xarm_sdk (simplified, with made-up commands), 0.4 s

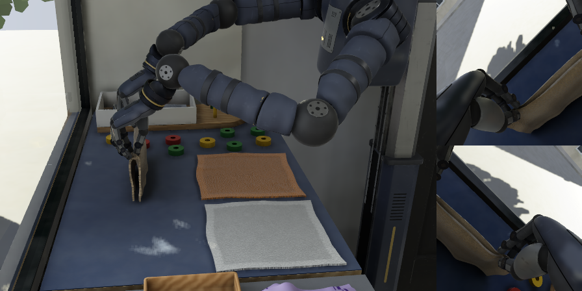R 649 102 1059, 0 2 -100, 97 25 0, 3, tips 16 34 125, 26 51 126, 5 53 126, -13 47 121, -27 49 110. L 641 289 1059, 0 -2 -100, -99 16 0, 1, tips 17 -37 125, 24 -53 126, 4 -53 126, -13 -47 121, -28 -49 109. Base. Camera 519 1380 1544, -6 -91 -40, -100 7 1
right.set_servo_cartesian([648.5, 101.8, 1059.4, 180.0, -1.0, 104.6])
right.set_gripper_position(22)
right.move_thumb(16.2, 34.3, 125.0)
right.move_index(25.9, 50.6, 125.7)
right.move_middle(4.7, 53.0, 125.8)
right.move_ring(-12.6, 46.8, 121.2)
right.move_little(-27.4, 49.0, 109.6)
left.set_servo_cartesian([640.8, 288.7, 1059.2, -180.0, -1.0, -99.4])
left.set_gripper_position(9)
left.move_thumb(17.0, -37.0, 125.0)
left.move_index(24.5, -52.7, 126.0)
left.move_middle(4.2, -53.3, 125.8)
left.move_ring(-12.9, -46.8, 121.4)
left.move_little(-27.7, -48.5, 109.5)
base.move(0.0, 0.0, 0.0)

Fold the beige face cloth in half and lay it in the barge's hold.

right.set_servo_cartesian([648.6, 102.2, 1074.0, 180.0, -1.0, 104.7])
right.set_gripper_position(0)
right.move_thumb(18.6, 66.9, 110.1)
right.move_index(19.1, 35.0, 118.1)
right.move_middle(4.9, 43.0, 120.8)
right.move_ring(-12.5, 47.1, 121.1)
right.move_little(-27.5, 48.9, 109.6)
left.set_servo_cartesian([640.1, 288.6, 1073.9, -180.0, -1.0, -99.4])
left.set_gripper_position(0)
left.move_thumb(18.9, -68.9, 110.0)
left.move_index(19.3, -35.4, 118.0)
left.move_middle(4.7, -44.2, 121.5)
left.move_ring(-12.9, -46.7, 121.4)
left.move_little(-27.3, -49.0, 109.4)
